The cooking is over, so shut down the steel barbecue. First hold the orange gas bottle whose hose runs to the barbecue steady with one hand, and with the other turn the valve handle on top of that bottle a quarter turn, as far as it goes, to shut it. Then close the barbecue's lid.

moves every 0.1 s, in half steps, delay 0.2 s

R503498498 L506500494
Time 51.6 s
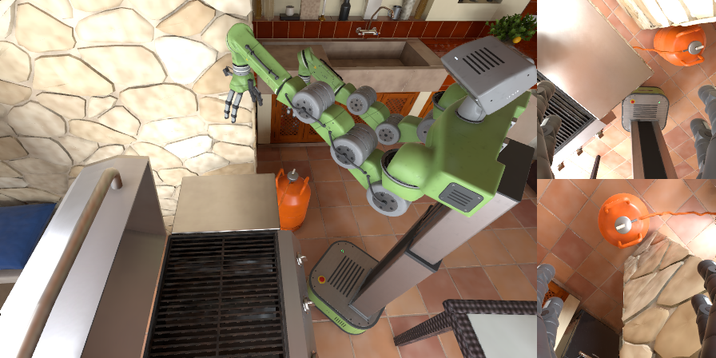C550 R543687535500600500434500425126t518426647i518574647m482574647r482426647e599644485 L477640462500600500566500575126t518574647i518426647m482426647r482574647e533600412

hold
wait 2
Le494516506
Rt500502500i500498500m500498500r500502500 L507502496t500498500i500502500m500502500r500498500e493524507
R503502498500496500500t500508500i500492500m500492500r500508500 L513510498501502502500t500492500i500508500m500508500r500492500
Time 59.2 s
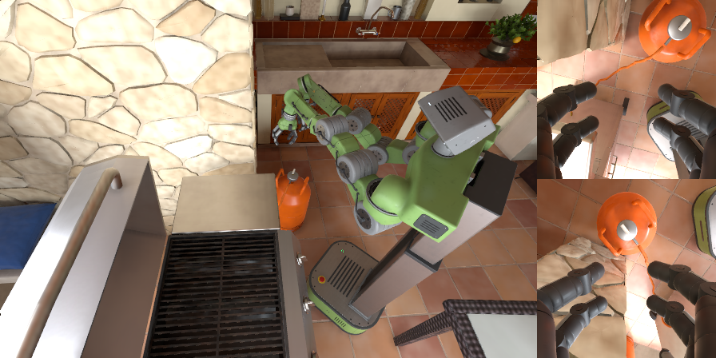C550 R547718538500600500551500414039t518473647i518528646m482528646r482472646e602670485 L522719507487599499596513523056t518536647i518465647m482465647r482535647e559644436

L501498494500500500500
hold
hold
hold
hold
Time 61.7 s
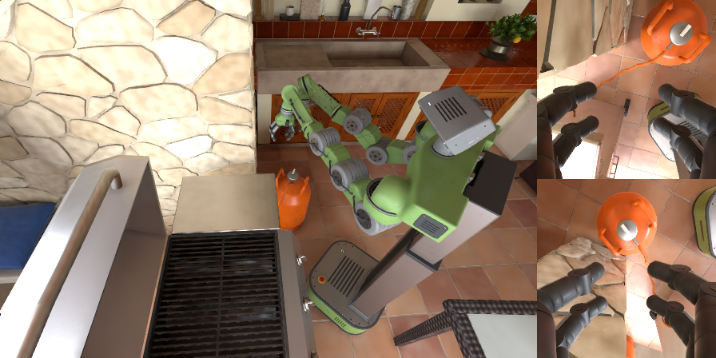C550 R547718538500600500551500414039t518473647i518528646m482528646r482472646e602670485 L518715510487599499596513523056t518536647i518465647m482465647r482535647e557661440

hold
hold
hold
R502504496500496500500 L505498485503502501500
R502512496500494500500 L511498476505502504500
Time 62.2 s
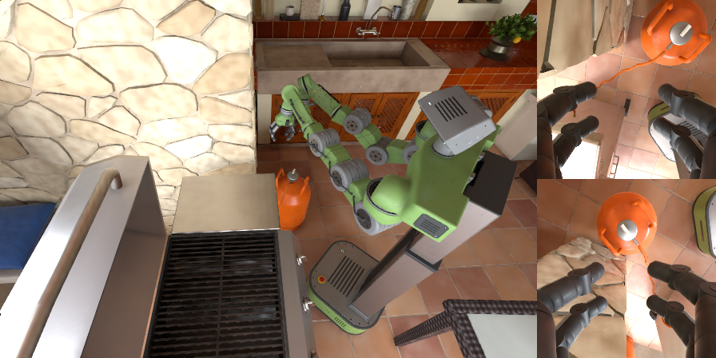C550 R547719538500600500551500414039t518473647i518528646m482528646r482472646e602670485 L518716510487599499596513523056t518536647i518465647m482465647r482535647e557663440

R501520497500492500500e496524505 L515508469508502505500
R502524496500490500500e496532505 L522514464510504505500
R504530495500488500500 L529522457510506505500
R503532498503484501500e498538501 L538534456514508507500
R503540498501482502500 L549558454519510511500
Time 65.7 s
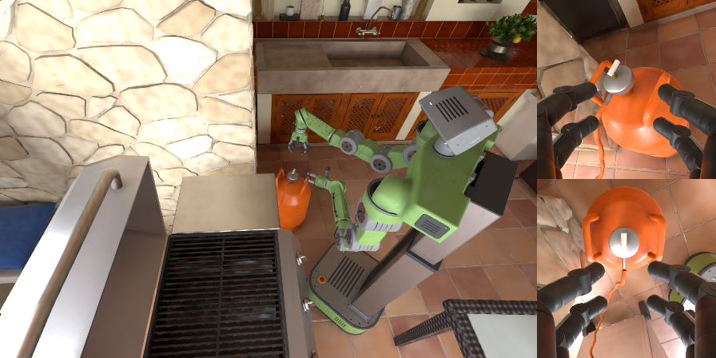C550 R549766538500600500593500464039t518473647i518528646m482528646r482472646e604701485 L572790503466556575591541510056t518536647i518465647m482465647r482535647e591750379

R501504497e500516500 L501504497e499504498
R501516497e500528500 L501516497e499516498
R502530496e500534500 L501530497e500526500
R501540497e500532500 L499540498e499530503
R501536497e500530500 L500536500e500530500
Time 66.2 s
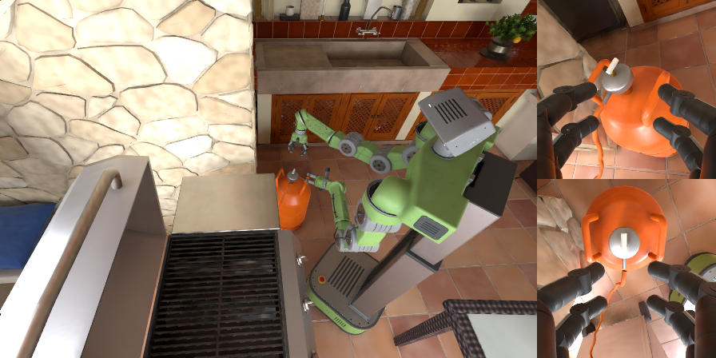C550 R549770538500600500593500464039t518473647i518528646m482528646r482472646e604706485 L572794503466556575591541510056t518536647i518465647m482465647r482535647e591753379

R501530497e500528500 L502530499e500530500
R501526497501498502500e500528500 L502528499e500530500
R501530497e500530500 L501530497e500530500
R501528497e498530501 L499530498e500530500
R501526497e497528502 L499528498e500530500
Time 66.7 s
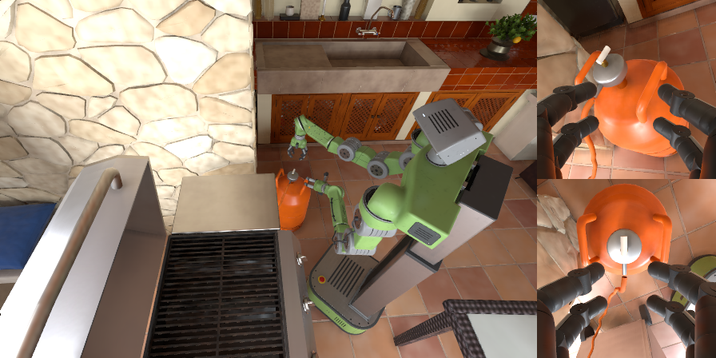C550 R549778538500600500594500465039t518473647i518528646m482528646r482472646e605713485 L572803503466556575591541510056t518536647i518465647m482465647r482535647e591759379

R501528497e498528501 L502528499e500530500
R503530498e498530501 L502528499e500530500
R502526499e497530502 L502526499e500530500
R501526497e497528502 L499528498e500530500
R501528497e497528502 L499530498e500530500
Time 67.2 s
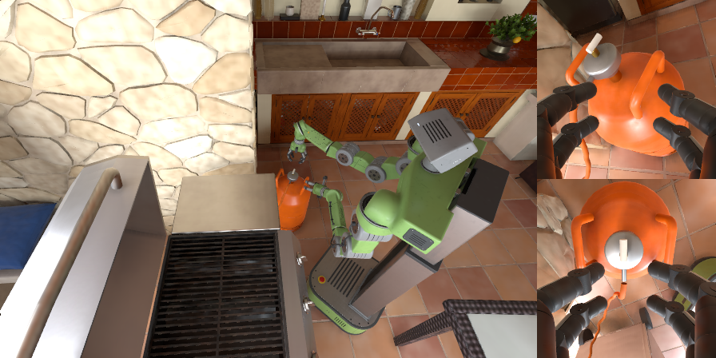C550 R549787538500600500594500465039t518473647i518528646m482528646r482472646e605723484 L572811503466556575591541510056t518536647i518465647m482465647r482535647e591769379

R501530497e498530501 L499530498e500530500
R502528499e497530502 L502528499e500530500
R501528497e498528501 L502528499e500530500
R501528497e498528501 L502528499e500530500
R501526497e497528502 L501528497e499530498
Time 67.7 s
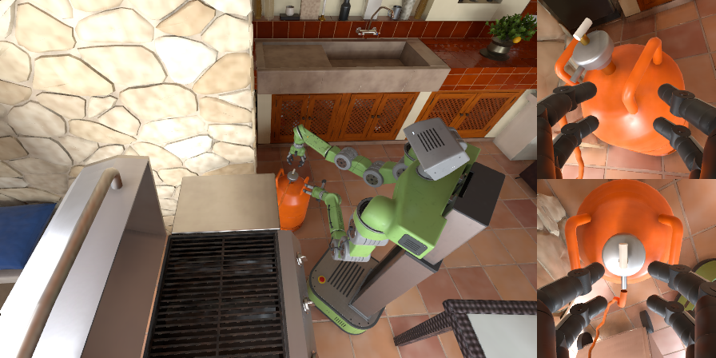C550 R549795538500600500594500465039t518473647i518528646m482528646r482472646e605731484 L572820503466556575591541510056t518536647i518465647m482465647r482535647e591777379

R502522499e497528502 L499524498e499530498
R502514499e497524502 L499514498e499528498
hold
hold
hold
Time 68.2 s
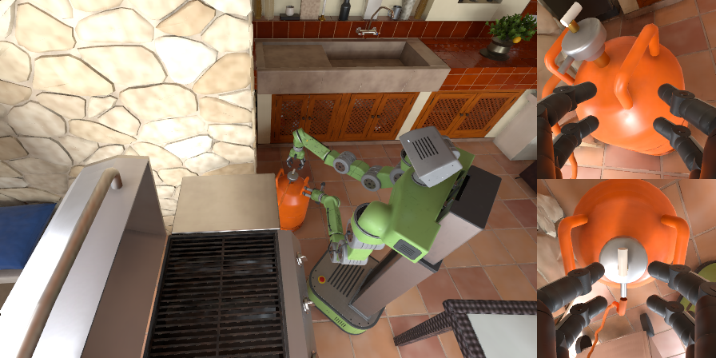C550 R549801538500600500594500465039t518473647i518528646m482528646r482472646e605737484 L572825503466556575591541510056t518536647i518465647m482465647r482535647e591784379

hold
hold
R499514498502502499500t500505500i500495500m500495500r500505500 L494510513501502502500t500495500i500505500m500505500r500495500
R497530499 L484522527
R496544501500502500500t500505500i500495500m500495500r500505500 L479530538t500495500i500505500m500505500r500495500
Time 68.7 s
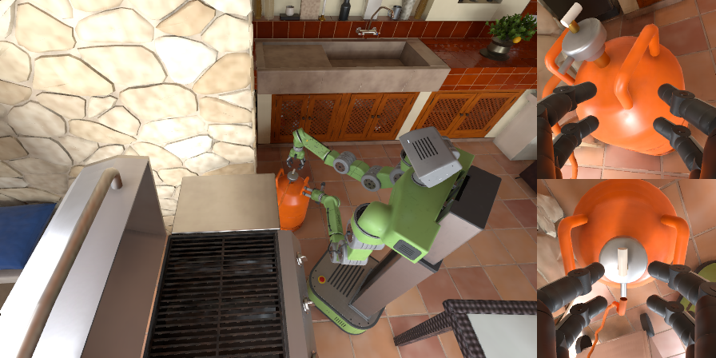C550 R549801538500600500593500464037t518474647i518527646m482527646r482473646e604737485 L572826504466556576590542510054t518535647i518465647m482465647r482535647e591784380

R497548502500502500500t500501500i500498500m500498500r500502500 L477536541500502500500t500495500i500505500m500505500r500495500
R498544501t500507498i500492498m500492498r500508498 L480530539t500496499i500506499m500506499r500494499
R500534500t500502500i500498500m500498500r500502500 L486522530t500490497i500515496m500515496r500485496
R501522497t500505498i500493498m500493498r500507498 L491514520t500496500i500503500m500503500r500497500
R501516497t500498501i500501501m500501501r500499501 L493510514t500494499i500508498m500508498r500492498
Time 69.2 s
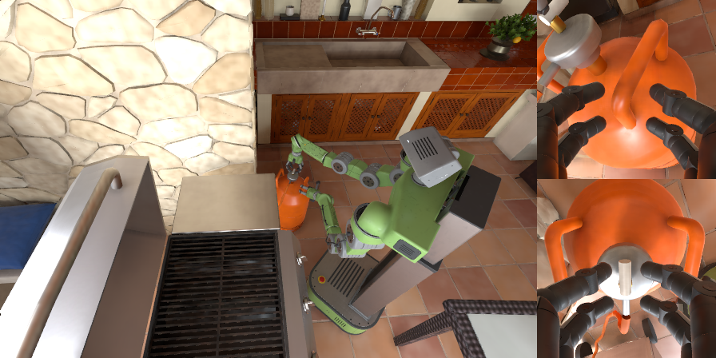C550 R548812539501600500593499463022t518481646i518519646m482519646r482481646e603739486 L567833514466555576590542509038t518527646i518474646m482474646r482527646e589782390

Lt500488497i500516495m500517495r500484495
L498502501t500502501i500497501m500497501r500503501
Li500491503m500493502r500509503
Lt500501501i500499501m500501501r500502502
Lt500489497i500516495m500517495r500484495
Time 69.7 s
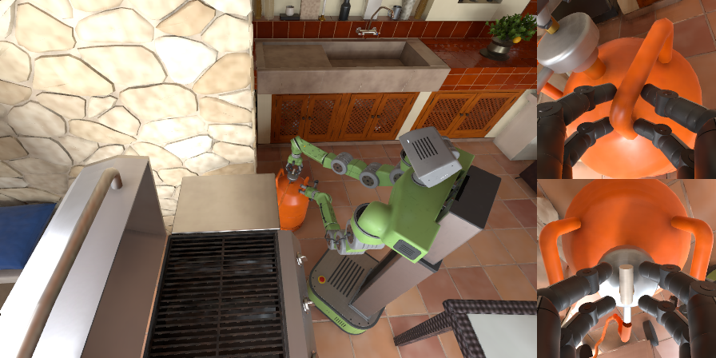C550 R548815539500600500593500463023t518480647i518519646m482519646r482481646e603740486 L565835517467556576590542509027t518523646i518479646m482478646r482520645e589780394

Lt500480493i500529488m500529488r500471488
Lt500502501i500496502m500497501r500501502
Lt500496499i500506499m500509497r500496499
Lt500488495i500518492m500521491r500484493
L502498499t500480491i500529485m500532485r500473486
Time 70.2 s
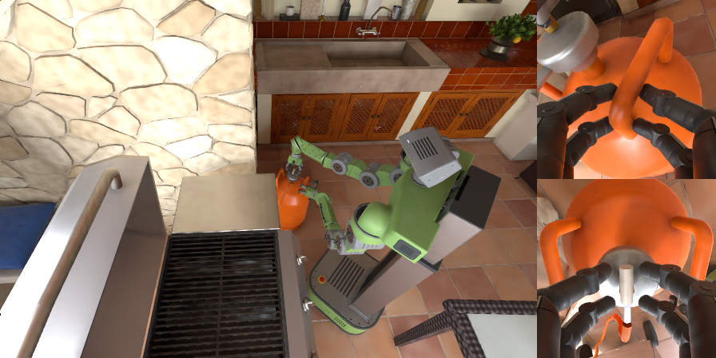C550 R548815539500600500593500463023t518480647i518519646m482519646r482481646e603740486 L565835517467556576590542509019t518519646i518484646m482481646r482514645e589780394

hold
Lm500530485
Lr500475487
hold
Rt500503500i500498500m500498500r500502500
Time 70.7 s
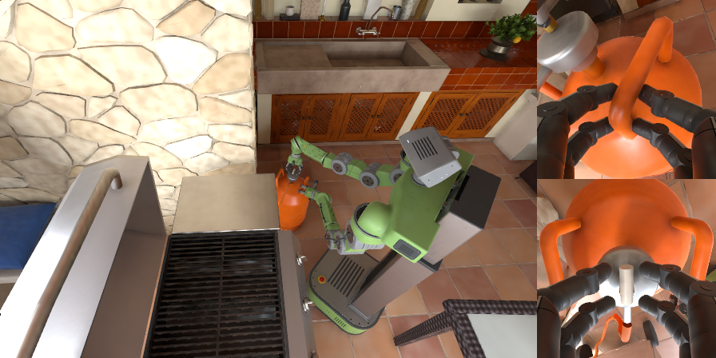C550 R548815539500600500593500463023t518480647i518519646m482519646r482481646e603740486 L565836517467556576590542509015t518516645i518486645m482482645r482513644e589780395

R503502498t500505500i500495500m500495500r500505500
R503506498t500505500
Rt500505500i500495500m500495500r500505500
Rt500505500i500495500m500495500r500505500
R502498496500502500500t500505500i500495500m500495500r500505500
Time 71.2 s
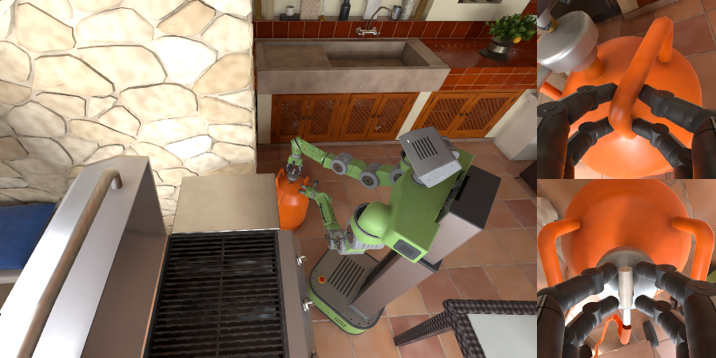C550 R548817539500600500593500463013t518486647i518514646m482514646r482485647e603740486 L565836517467556576590542509015t518516645i518486645m482482645r482513644e589780395

R502498496500506500500t500500499i500499500m500495500r500499500
R504498495500512500500t500506497i500493497m500493497r500507497
R505498497500520500500t500512494i500486493m500486493r500515493
R505498497500530500500t500517493i500482491m500481490r500521490
R505496497500538500500i500484493r500519491
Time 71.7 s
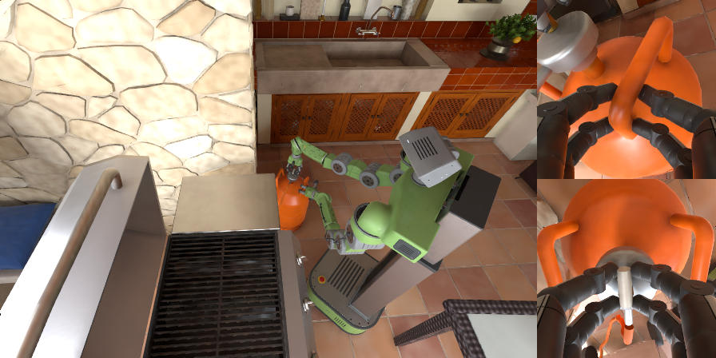C550 R548817539500600500590500456008t518486647i518510646m482511647r482488646e603741486 L565836517467556576590542509015t518516645i518486645m482482645r482513644e589780395

R504496495500540500500
R506494494500540500500t500515494
R506494494500540500500r500518492
R504496495500542500500
R504496495500542500500
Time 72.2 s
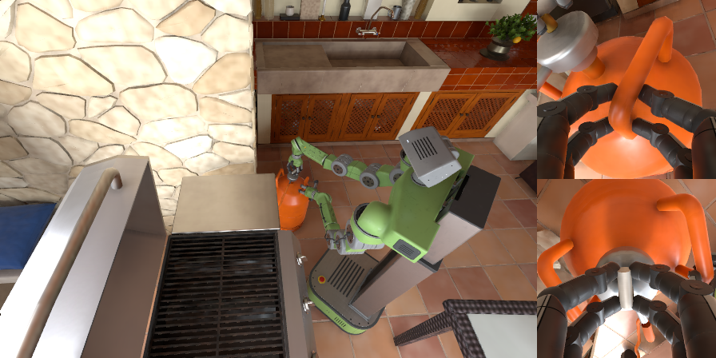C550 R549817538500600500569500428007t518487647i518510646m482511646r482489646e604743485 L565836517467556576590542509015t518516645i518486645m482482645r482513644e589780395

R506494494500540500500
R506494494500540500500
R504496495500540500500
R504496495500540500500
R504494495500540500500
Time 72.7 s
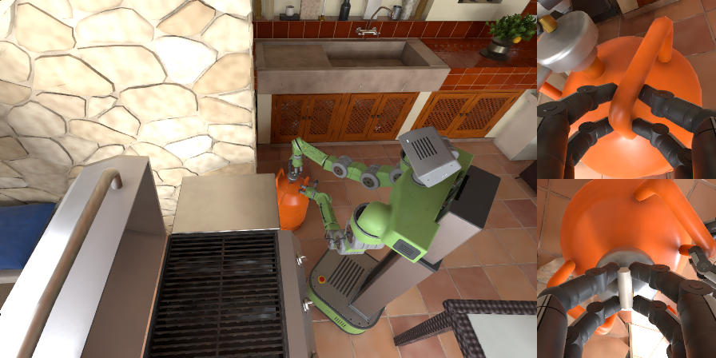C550 R549817538500600500538500407007t518487647i518510646m482511646r482489646e604745484 L565836517467556576590542509015t518516645i518486645m482482645r482513644e589780395

R503494493500540500500
R503496493500540500500
R503496493500540500500
R503494493500542500500t500516493i500485493r500517492
R503494493500542500500
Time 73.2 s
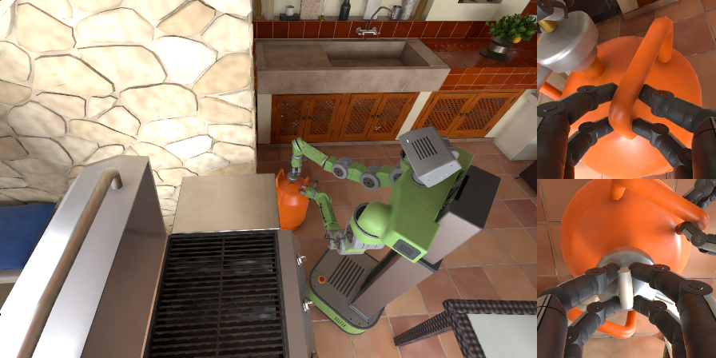C550 R549817537500600500506500400007t518487647i518510646m482511646r482489646e605746484 L565836517467556576590542509015t518516645i518486645m482482645r482513644e589780395

R503496493500540500500
R503496493500540500500 Li499527485m499530485r499475487
R503494493500540500500
R503494493502536499500
R501496494502530499500
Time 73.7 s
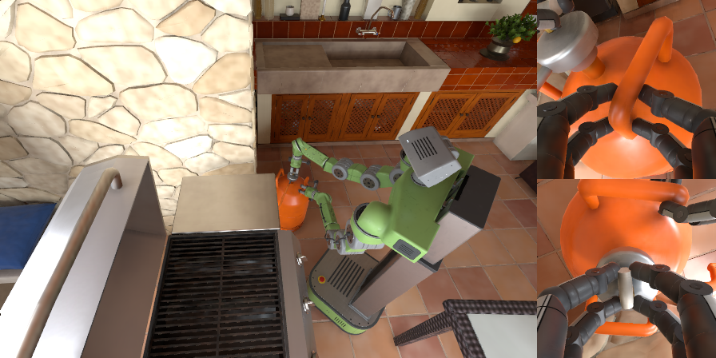C550 R549817536500600500466500406007t518488647i518510646m482511646r482489646e605748483 L565836517467556576590542509015t518516645i518486645m482482645r482513644e589780395

R501496494500524500500
R502494496500520500500
Lt501483493i499528485m499530486r499476488
Rt501516492i500487494m500479490r500514494 Li499528485m499530486r499476488
Li499528485m499530486r499475488
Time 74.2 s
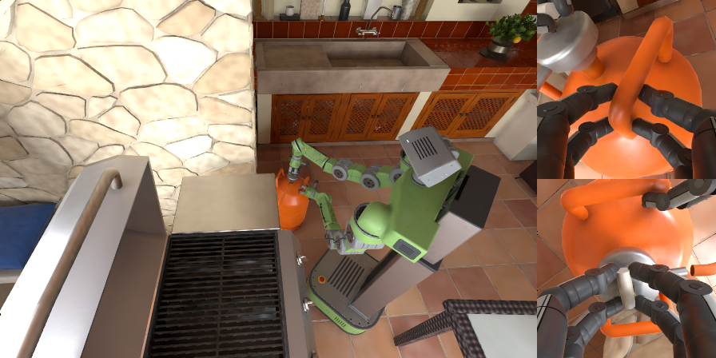C550 R549817536501600500449501414007t518487647i518509645m482513647r482491645e605749483 L565836517467556576590542509015t518516645i518486645m482482645r482513644e589780395

Li499528484m499530485r499475487
R502496496500500500500 Li499528484m499530485r499475487
Li499528484m499530485r499476487
Rm500477489r500513494 Li499528484m499530485r499476487
Li499528484m499530485r499476487
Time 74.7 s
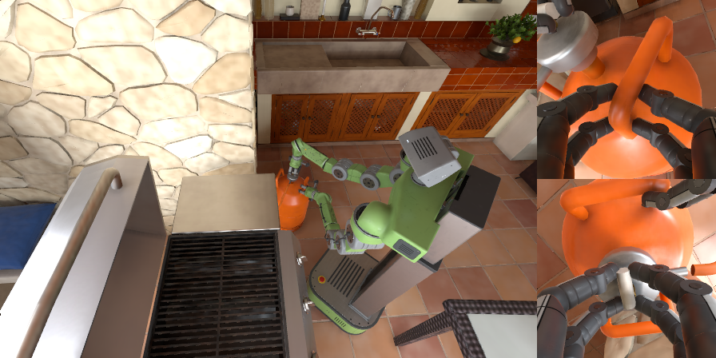C550 R549817536501600500450501414007t518487647i518509645m482513647r482491645e605748483 L565836517467556576590542509015t518516645i518486645m482482645r482513644e589780395

Rt501514494i500489496m500481491r500511495 Lt501485494i499524487m499526488r499479490
Rt500506498i500495498m500492497r500505498 Lt500494498i500511496m500511496r500491497
Rt500499500i500501500m500501500r500499500 Lt500501500i500500501m500500501r500500501
Rt500499500 Lt500501500i500499500m500499500r500501500
Rt500499500i500502500m500501500r500499500 Lt500502500i500499500m500499500r500502500
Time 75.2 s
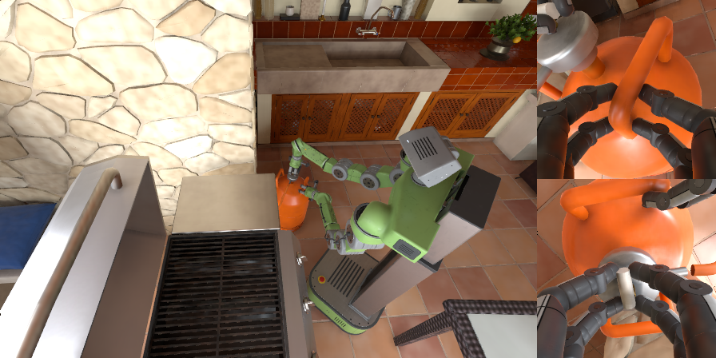C550 R549817536501600500449501414009t518485647i518510646m482514647r482490646e605748483 L565835517467556576590542509017t518517645i518484646m482481646r482513645e589780394

Rt500499500i500502500m500502500r500498500 Lt500502500i500499499m500499499r500502499
Rt500497499i500504500m500503500r500497500 Lt500503500i500499499m500499499r500503500
Rt500497499i500503500r500497500 Lt500502500i500499499m500499499r500502500
Ri500503500r500497500 Lt500500499i500499499
Rt501500500i500503501r500497500 Lt500499500
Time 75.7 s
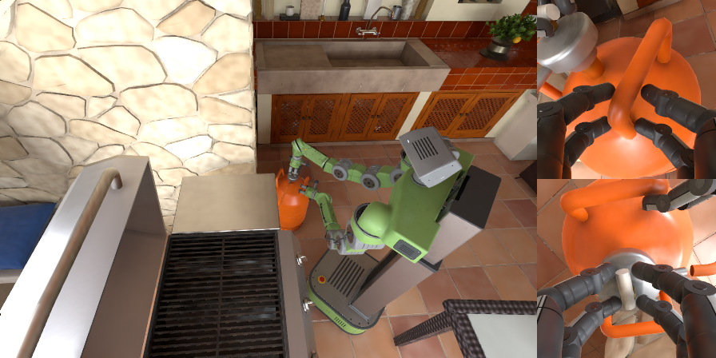C550 R549817536501600500449500414016t518482647i518514646m482518647r482486646e605748483 L566835517467556576590542509024t518521645i518482645m482478646r482516645e589780395

Rt501500500i500504501m500501500r500496501 Lt500501500i500499500m500499500r500501500
R501488497t500494500i500509501m500506500r500491501 L503492491t500507501i500492501m500494501r500510501
R501474497501502502500t500493500i500509500m500507499r500491500 L507484478t500507501i500491501m500494501r500511501
R502460496i500507500 L515474464t500506501i500492501m500495501r500509501
R502450496500502500500m500503500 L518466455i500496501r500505501
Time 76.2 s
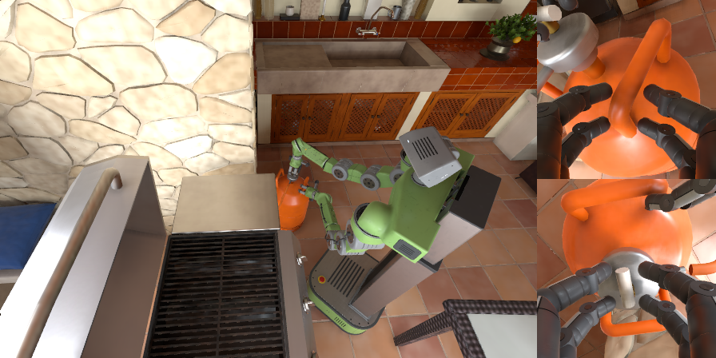C550 R549815536500600500449500414027t518478647i518521647m482521647r482479647e605748483 L566834516467556576590542509032t518525646i518477645m482475646r482522645e589780394

R501450497 L519468456
R501460497 L515474464m500499500
R502476499 L510482479
L503494491
hold
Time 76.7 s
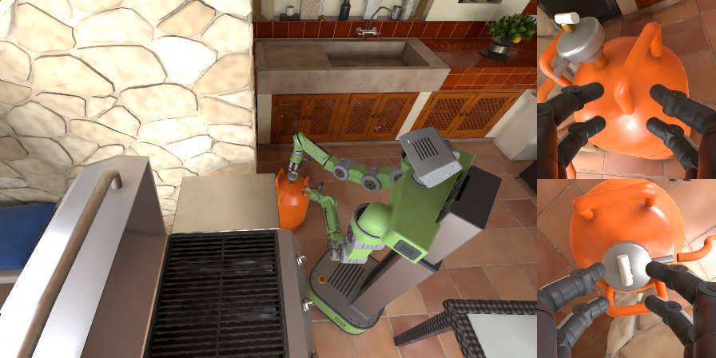C550 R549804535500600500448500415035t519474647i518525647m482526647r482475646e605746482 L570827505467556576590542509041t518528646i518471647m482471647r482528646e590784381

hold
hold
R501494497 L502494499
R501486497e498486501 L502486499e498490501
R501478497e498476501 L499478498e498478501
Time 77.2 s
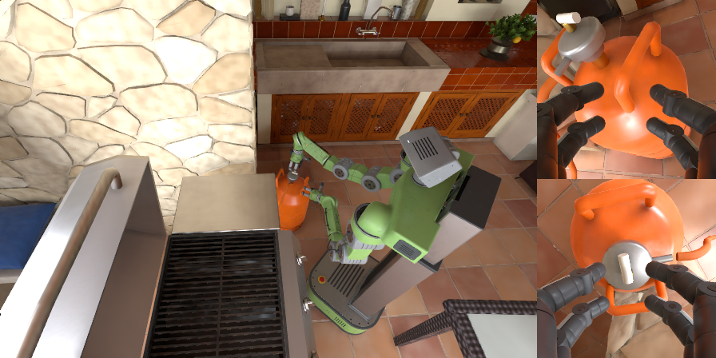C550 R549804536500600500448500415035t519474647i518525647m482526647r482475646e605746483 L570827505467556576590542509041t518528646i518471647m482471647r482528646e590784381

R501468497e498468501 L499470498e498468501
R501462497e498462501 L501464497e498462501
R501454497e498456504 L502454499e500458500
R501446497e498452504 L502446499e500458500
R502448499e498454504 L500448500e500458500
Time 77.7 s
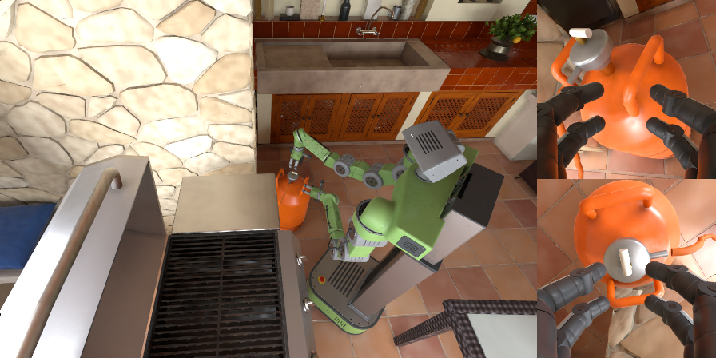C550 R549795535500600500448500415035t519474647i518525647m482526647r482475646e605738482 L570818505467555576590542509041t518528646i518471647m482471647r482528646e590775381

R502452499e498456504 L499452498e498458501
R501456497e498456504 L499456498e498458501
R501456497e498456501 L501456497e500458500
R501458497e498456501 L502460499e499458503
R502456499e499456503 L502458499e499458503
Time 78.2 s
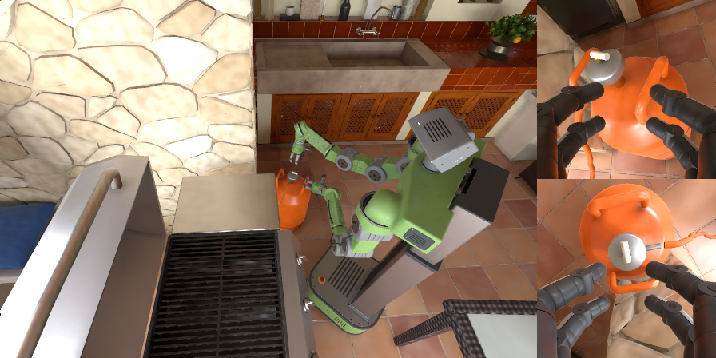C550 R549783536500600500448500415035t519474647i518525647m482526647r482475646e605726482 L570806505467556576590542509041t518528646i518471647m482471647r482528646e590764381

R501458497e499458503 L499458498e499458503
R501456497e498456501 L499456498e498458501
R501458497e498456501 L501458497e498458501
R501454497e498456504 L502454499e499458503
R501456497e498458504 L502456499e499458503
